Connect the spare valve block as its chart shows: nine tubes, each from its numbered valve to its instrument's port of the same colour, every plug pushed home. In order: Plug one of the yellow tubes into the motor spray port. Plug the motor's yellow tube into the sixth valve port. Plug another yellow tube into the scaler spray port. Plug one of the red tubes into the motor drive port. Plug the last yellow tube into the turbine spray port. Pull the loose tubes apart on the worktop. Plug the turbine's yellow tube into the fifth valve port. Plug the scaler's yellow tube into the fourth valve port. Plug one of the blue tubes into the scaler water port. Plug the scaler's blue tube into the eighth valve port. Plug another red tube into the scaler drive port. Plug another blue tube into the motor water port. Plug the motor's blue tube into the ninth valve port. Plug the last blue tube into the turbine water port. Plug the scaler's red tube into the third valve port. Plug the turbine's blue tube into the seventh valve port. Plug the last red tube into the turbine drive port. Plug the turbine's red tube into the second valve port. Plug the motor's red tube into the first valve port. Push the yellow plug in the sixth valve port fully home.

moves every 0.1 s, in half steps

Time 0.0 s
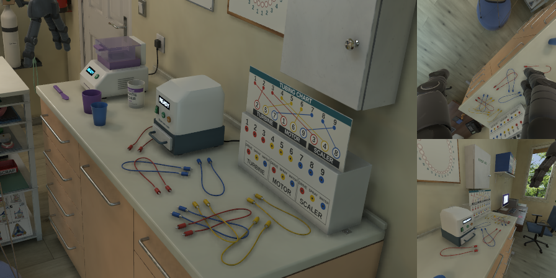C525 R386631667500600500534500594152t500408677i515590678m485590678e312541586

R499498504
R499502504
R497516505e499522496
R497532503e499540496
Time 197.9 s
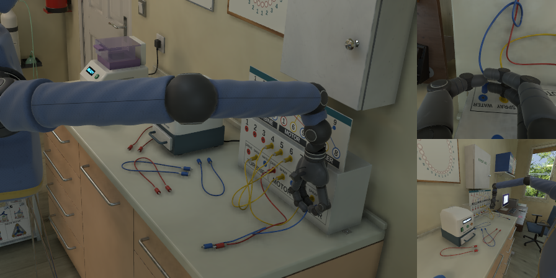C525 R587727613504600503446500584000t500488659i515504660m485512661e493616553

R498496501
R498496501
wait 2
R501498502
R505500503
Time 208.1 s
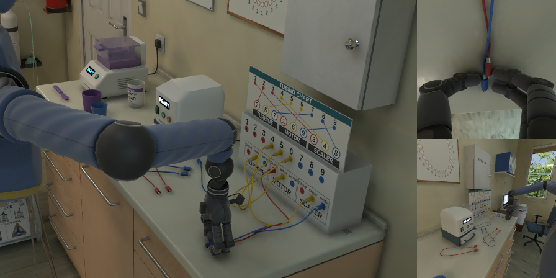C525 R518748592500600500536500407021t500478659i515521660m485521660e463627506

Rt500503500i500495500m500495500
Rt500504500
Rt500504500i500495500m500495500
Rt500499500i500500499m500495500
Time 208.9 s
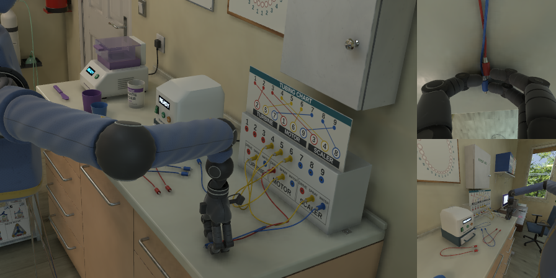C525 R518748592500600500535500407009t500482657i515514659m485514659e463627506

Rt500513493m500491495
Rt500513493i500490495m500490495
Ri500489495
Rt500513493i500488495m500489495
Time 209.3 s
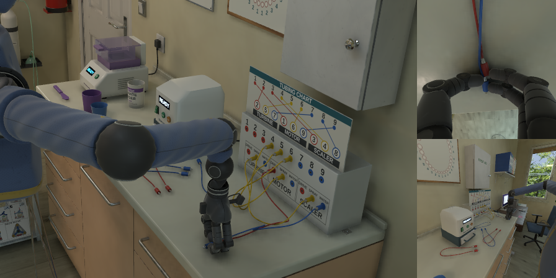C525 R518748592500600500535500407007t500484657i515513659m485513659e463627506

hold
hold
hold
hold
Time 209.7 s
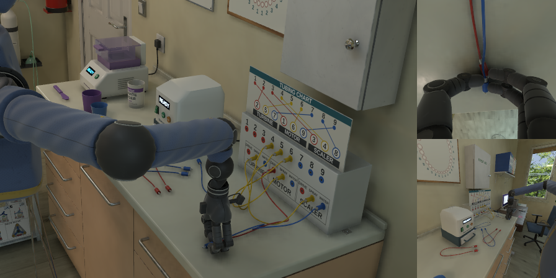C525 R518748592500600500535500407006t500485657i515513660m485513659e463627506

Rt500513494i500488494m500488495
R499496502
R501492502
R503484503e501492504
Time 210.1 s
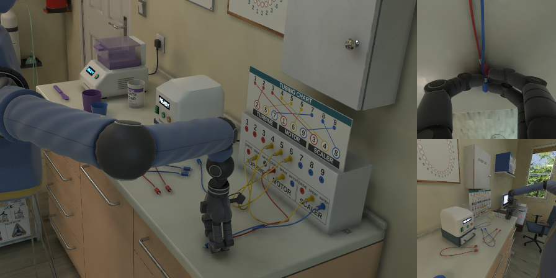C525 R518747592500600500535500406005t500485658i515513661m485513660e463626506

R505470505t500514492i500487493m500487493
R505456505
R503450503
R501456502
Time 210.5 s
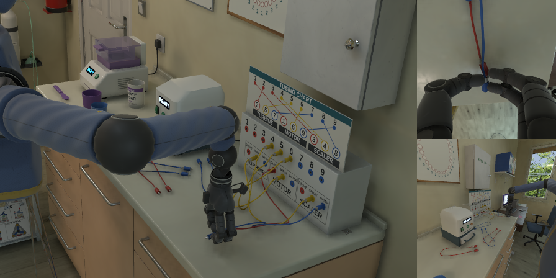C525 R519738593500600500535500406005t500485658i515512661m485513660e462623506

R498470501
R499482502
hold
hold
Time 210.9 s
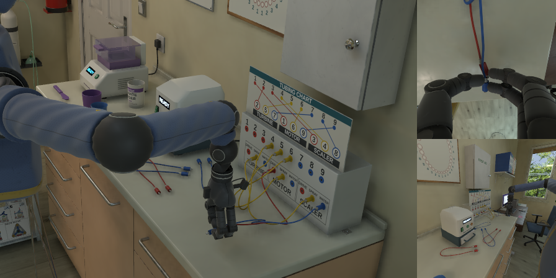C525 R520736593500600500535500406005t500485658i515512661m485513660e462622506

hold
hold
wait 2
R498500499
R496506495
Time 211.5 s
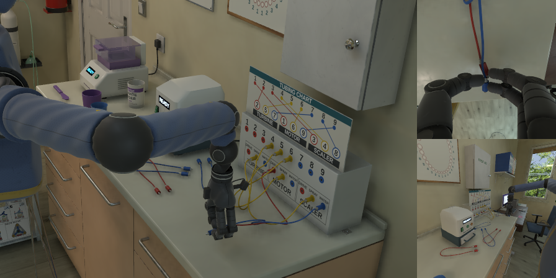C525 R520736592500600500535500406005t500485658i515512661m485513660e462622506

R495518489
R496526485e493512491
R496528486
R495524491
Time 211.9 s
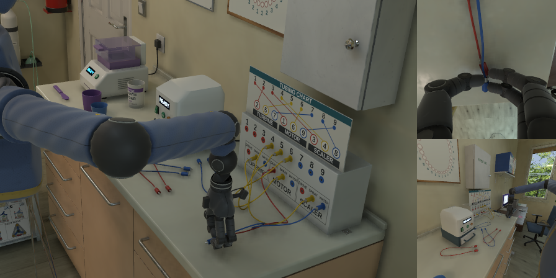C525 R519743589500600500535500407005t500485658i515512661m485513660e461624505

R496520493
R497516497
R496510501
R497506503
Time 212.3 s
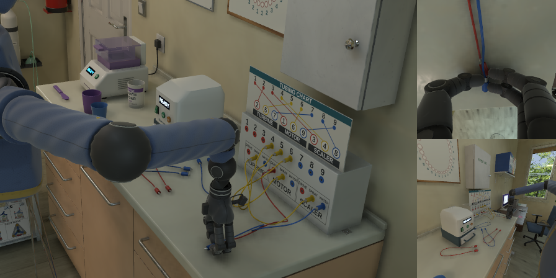C525 R519746589500600500535500406005t500485658i515512661m485513660e461626504

Rt500508494i500492494m500492495
Rt500498499i500502497m500502498
Rt500491502i500509499m500509500
Rt500490502i500511500m500511501
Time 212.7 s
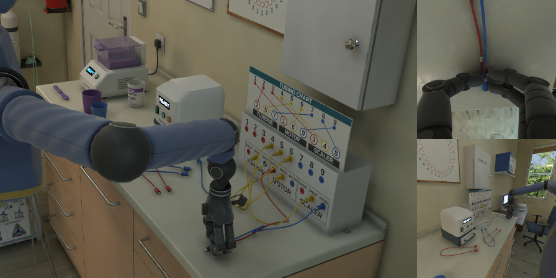C525 R519747589500600500535500407014t500480659i515517659m485517659e461627504

Rt500492501
Rt500497499m500504500
Rt500500499i500501500m500501500
hold
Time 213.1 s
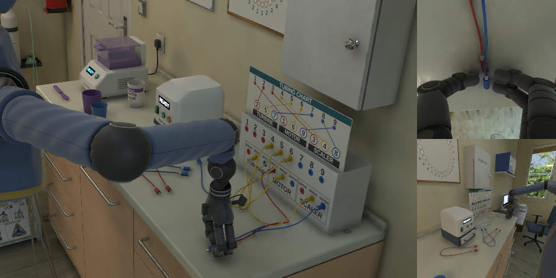C525 R519747589500600500535500407025t500475658i515523660m485523660e461627504

R494496500
R487496497
R478496494
R473496493
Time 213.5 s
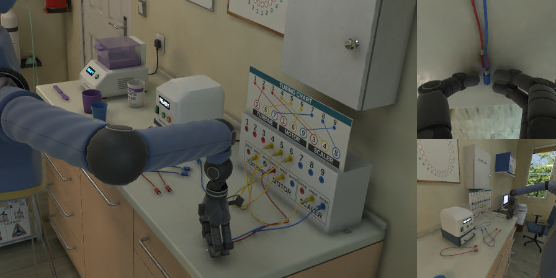C525 R516747587500600500536500407025t500476659i515523660m485523660e459628502

R473498493
R474498495
R480498503
R489498513
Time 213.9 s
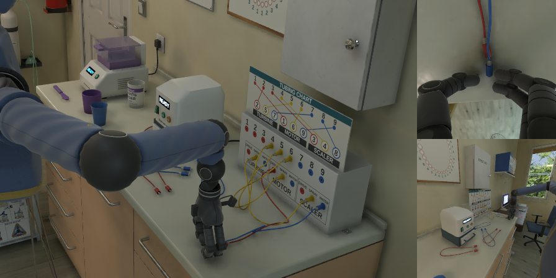C525 R512747587500600500535500407025t500476659i515523660m485523660e457629500

R492498523e514490515
R491498529
R490496532
R490498532
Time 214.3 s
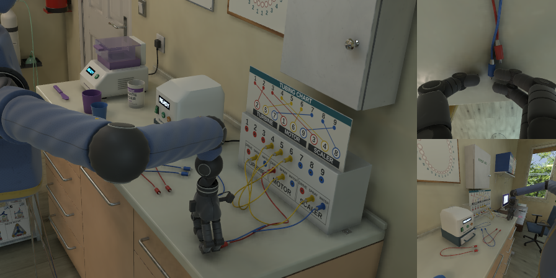C525 R510747593500600500535500407025t500476659i515523660m485523660e460627503

R492496531
R490496532
R490498530
R490498530
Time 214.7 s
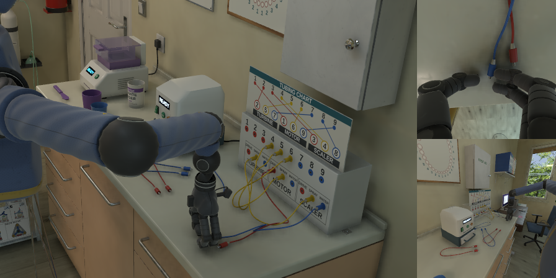C525 R509747600500600500535500407025t500476659i515523660m485523660e465625508

R491494529e515490519
R494488524
R495478514
R494472502500504500500
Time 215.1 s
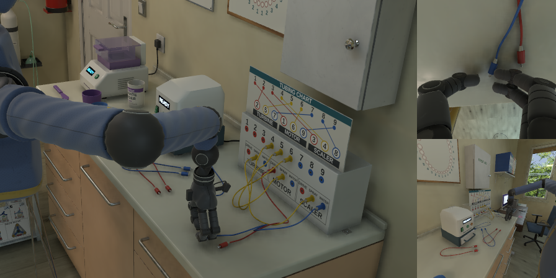C525 R508744604500600500535500406025t500476659i515523660m485523660e467623511

R490468494500516500500
R484468494501526502500
R482474495500526500500
R486482495500520500500
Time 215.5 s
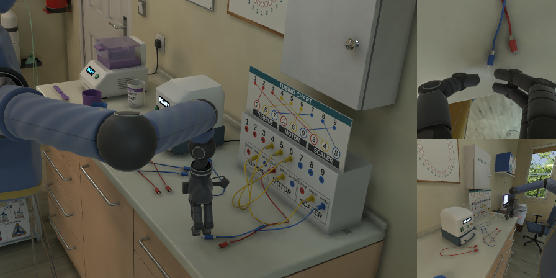C525 R505739602500600500519500402025t500476659i515523660m485523660e464622508

R491490498498512501500
hold
hold
hold
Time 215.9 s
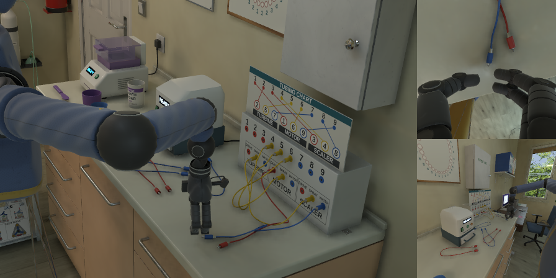C525 R505738602500600500515500401025t500476659i515523660m485523660e464622508

hold
R507500502498500501500t500502500m500499500
R518504503494502500500t500506498i500496499m500496498e518486520
R534508503487504497500t500502500i500499500m500499500
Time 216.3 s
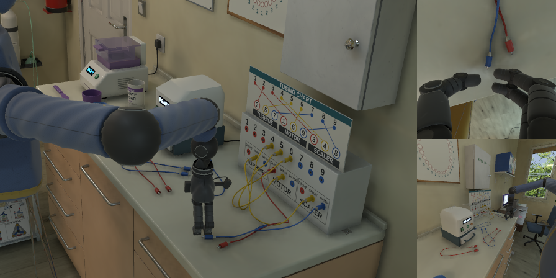C525 R508739602500600496514496401020t500479658i515521659m485521659e466621510

R547512504482506497500t500505497i500496498m500496498
R547516506482506497500t500500501i500498501m500499501
R538518504483506498500t500502499i500498499m500498499
R521518500489504499500t500498502i500500501m500500501
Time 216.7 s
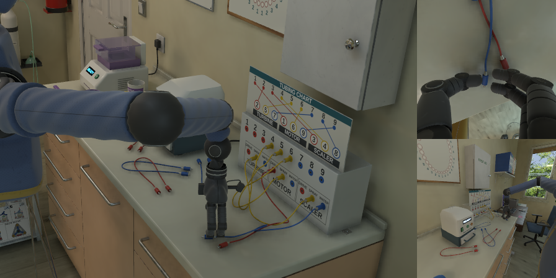C525 R518743602500599484510484402016t500481657i515519659m485519659e476617524

R509518502
R500518500
R498514501499500498500
R498508501
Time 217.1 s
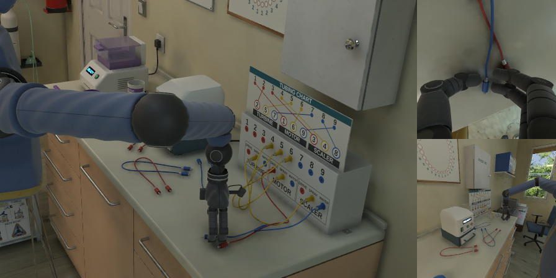C525 R518748602501599483509483402018t500479659i515520660m485519660e479618526

hold
hold
Rt500504500i500496500m500496500
Rt500505500m500495500
Ri500495500m500495500
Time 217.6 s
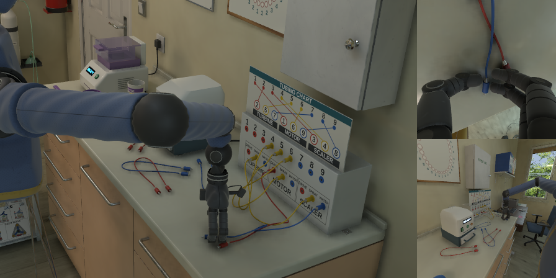C525 R518748602501599483509483402012t500482658i515517660m485517660e479619526

Rt500504500i500495500m500495500
Ri500495500m500495500
Rt500498500i500495500m500500501
Ri500495500m500501500
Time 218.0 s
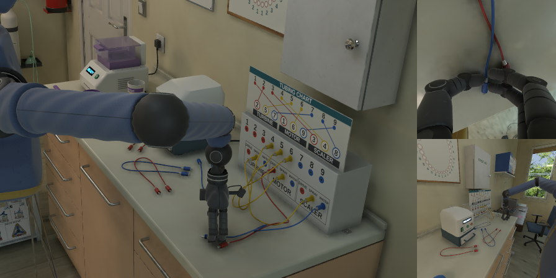C525 R518748602501599483509483402005t500485659i515511660m485513661e479619526

Ri500495500
Rt500504498i500499499m500497498
Rt500509496i500496497m500492497
Rt500514493i500493495m500488495
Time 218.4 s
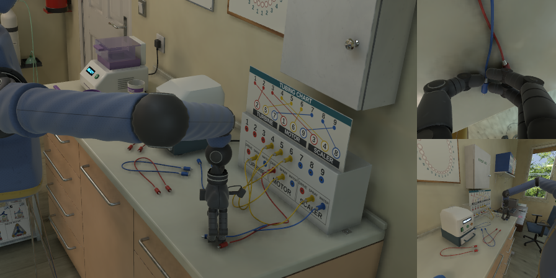C525 R518748602501599483509483402003t500485658i515508659m485513660e479619526

Rt500514492i500492495m500488494
Ri500492495m500488494
Rt500513492i500494497m500489495
Rt500509495i500497499m500491497
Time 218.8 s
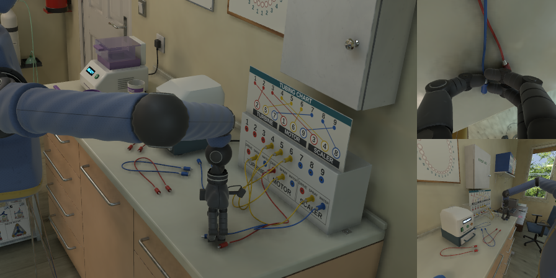C525 R518748602501599483509483402000t500486658i515505657m485512659e479619526

Rt500507496i500499500m500494498
Rm500493498
hold
hold
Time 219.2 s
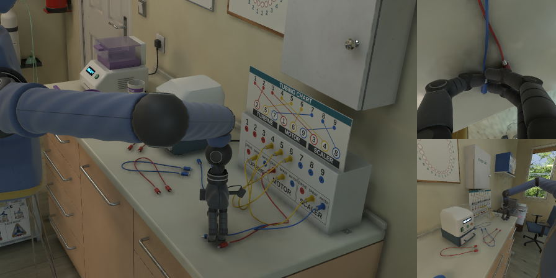C525 R518748602501599483509483402000t500486659i515506658m485512659e479619526

R497494503
R497488503
R498472501e496488501
R498456501e491480496
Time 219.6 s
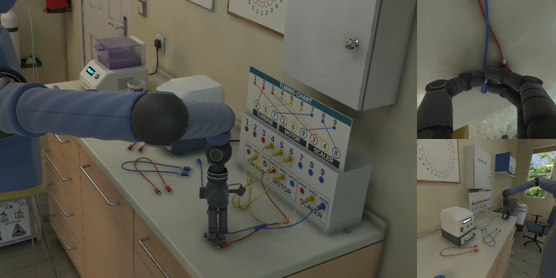C525 R518745602501599483509483402000t500486659i515506658m485511660e478617526

R499438502e486474494
R501428504500506500500
R512422507500518500500t500508495i500497499e491466505
R522426511501532502500t500510494i500496498m500491496e495446520
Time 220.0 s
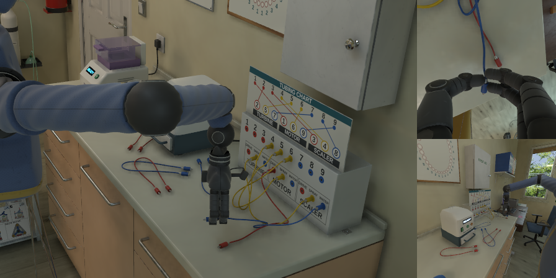C525 R520731603501599484503484401000t500486659i515506658m485511660e475610525

R533434516502550501500t500509495m500492497e502452529
R545442521502564501500t500510494e510476528
R554450524504576501500t500511493i500495497m500490496e516492527
R559458525504584499500t500512492i500494497m500489495e513478534
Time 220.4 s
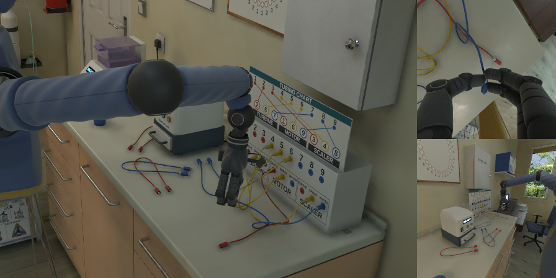C525 R529718607493599488458487410000t500487659i515505658m485512660e476602531

R559460525505586496500t500514491i500493496m500487494e508474531
R559456525505586496500t500515490i500492496m500486494e510492522
R557456526505586495500e514510515
R559460525503588495500t500515490m500486493e514510515
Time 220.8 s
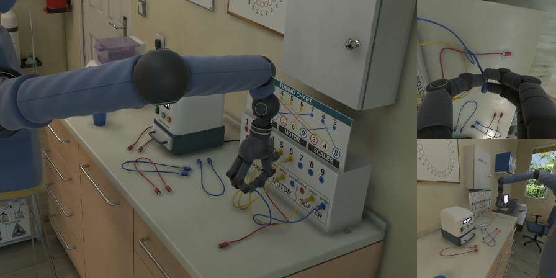C525 R543710613491600498411491455000t500487660i515503658m485511660e478599537

R559462525502586493500t500516490e514510515
R557466528502586493500e514512515
R557470528502588493500e515502523
R557474526500586492500e513486532
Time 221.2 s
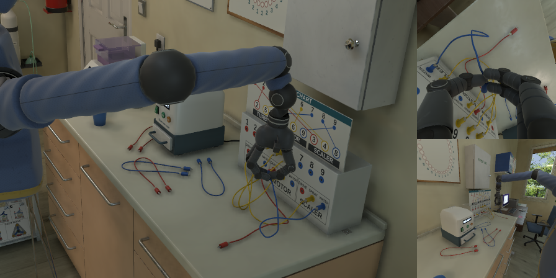C525 R556703619495600504402494519000t500487660i515503658m485511660e481599541

R555480526498584492500e516490537
R553490527498582492500e522508535
R551500526498572494500e527520536
R546508523498556494500e527520536
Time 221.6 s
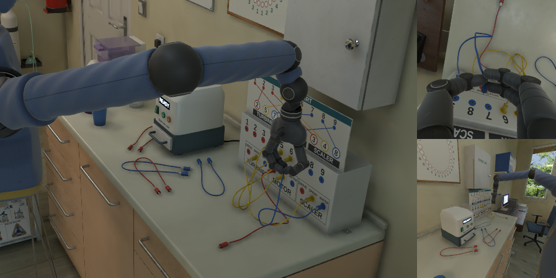C525 R569701624502600504430499572000t500487660i515504658m485511660e485599550

R537514521499538496500
R528518517499522496500
R520516513499510496500t500515490m500486493
R513514511t500511493i500496498m500489496
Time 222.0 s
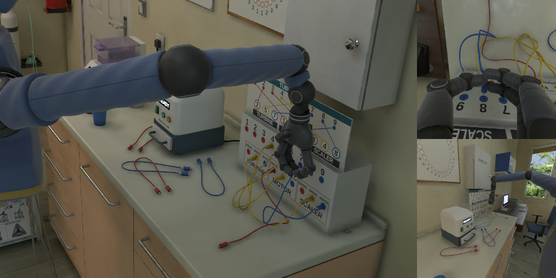C525 R576705628504600502446500584000t500487660i515504659m485511660e489602556

R508508506t500508495i500498499m500491497
R504504505
Rt500509494
hold
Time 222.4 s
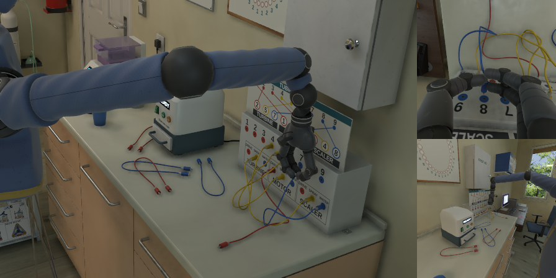C525 R578707629505600502446501584000t500487660i515504659m485511661e490603557

hold
hold
hold
R501498504503498497500
R504500507505496495500
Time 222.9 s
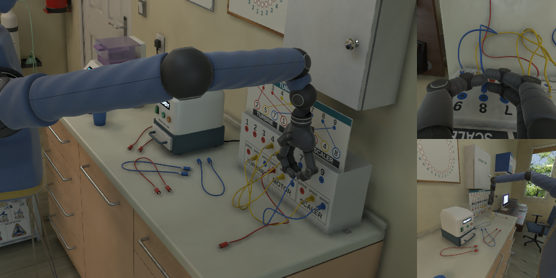C525 R579707629506600504445500584000t500487660i515504659m485511661e490603556

R506500507505494495500
R508500508504494493500
R508498508505498495500
R506498507
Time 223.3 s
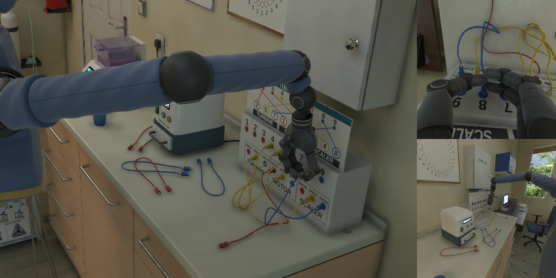C525 R581708631510599507443500582000t500487660i515505659m485511661e490605554

R506496507
R504496507
R502494506
Rt500510493i500496497m500490495
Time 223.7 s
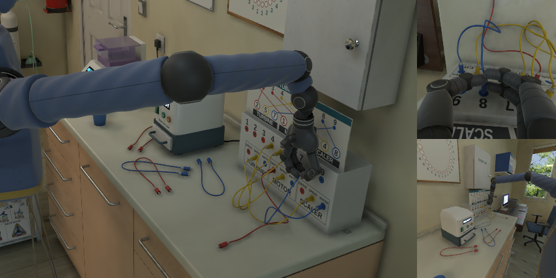C525 R582708631509599507443499582000t500487660i515505659m485511661e490605555

R499496502t500512492i500495496m500489494
Rt500513491i500494496m500488494
Rt500515490i500492495m500486493
Rt500517488i500491494m500485492
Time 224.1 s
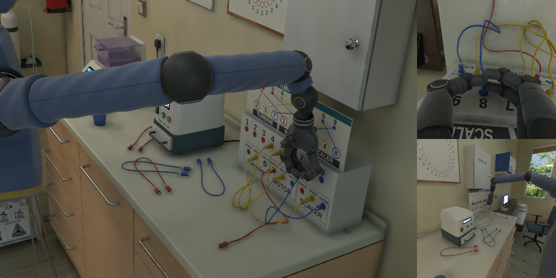C525 R582708631510599507443499582000t500487660i515504659m485511661e491605555

R501496504498498501500
Rt500516489
R504496507
R506496507499500498500
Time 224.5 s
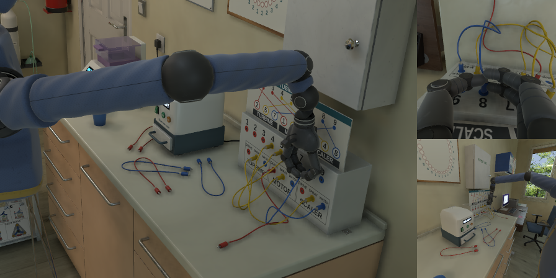C525 R583708632509599507442500582000t500487660i515504659m485511661e491605557

R510494508
R511494509
R511496509
hold
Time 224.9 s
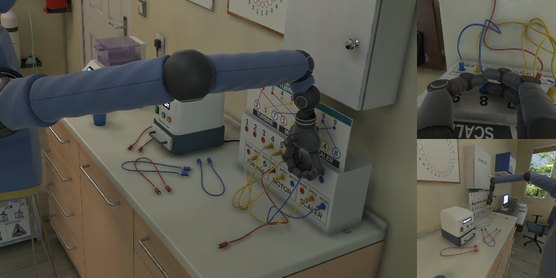C525 R584708632510599506442500582000t500487660i515504659m485511661e492605558

hold
R498496501
hold
hold
